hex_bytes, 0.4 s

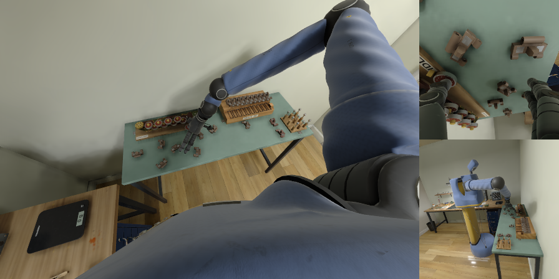R -135 683 456, -50 87 -4, -9 -10 -99, 152, tips 0 -91 177, 15 90 178, -15 89 178. Base. Head -16 57. Camera 1532, 0 84 54, 100 0 0

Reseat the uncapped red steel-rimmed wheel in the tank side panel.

82C7EE7E0800800800002800800800800800800800800800800800800800800
